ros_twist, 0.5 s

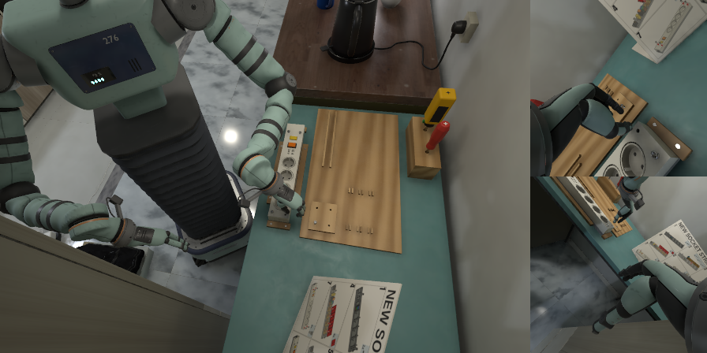R 439 -51 109, 0 0 -100, 47 88 0, 81, tips 13 -10 103, 18 89 104, 3 90 105. L 478 290 70, 3 4 -100, -69 -72 -5, 10, tips 13 -24 104, 13 -55 105, 5 -37 62. Base. Camera 769 163 819, -50 12 -86, 38 92 -9

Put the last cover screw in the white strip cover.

right_twist: {linear: {x: 0.000, y: 0.001, z: 0.000}, angular: {x: 0.00, y: 0.00, z: 0.00}}
right_gripper: {position: 0.081}
right_thumb: {thumb_x: 0.000, thumb_y: 0.000, thumb_z: 0.000}
right_index: {index_x: 0.000, index_y: 0.000, index_z: 0.000}
right_middle: {middle_x: 0.000, middle_y: 0.000, middle_z: 0.000}
left_twist: {linear: {x: 0.065, y: 0.095, z: -0.028}, angular: {x: 0.00, y: 0.00, z: 0.00}}
left_gripper: {position: 0.010}
left_thumb: {thumb_x: 0.000, thumb_y: 0.000, thumb_z: 0.000}
left_index: {index_x: 0.000, index_y: 0.000, index_z: 0.000}
left_middle: {middle_x: 0.000, middle_y: 0.000, middle_z: 0.000}
cmd_vel: {linear: {x: 0.000, y: 0.000}, angular: {z: 0.000}}
